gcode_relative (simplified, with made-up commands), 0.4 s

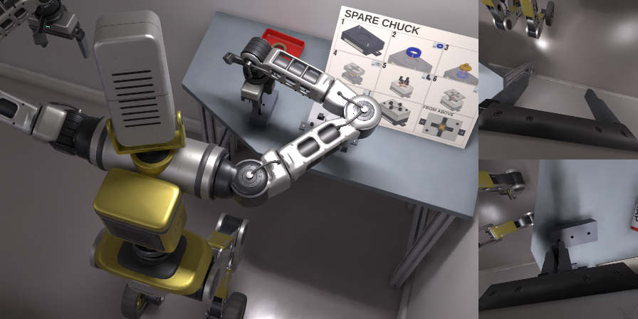R 354 -144 92, 0 -1 -100, 100 -5 0, 4. L 278 352 234, 0 0 -100, 0 100 0, 110. Base. Camera -487 -399 1408, 44 17 -88, 31 -95 -2

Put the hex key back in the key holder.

T1 G91 G1 X0.0 Y0.0 Z-20.0 A0.0 B0.0 C0.0 S0.0
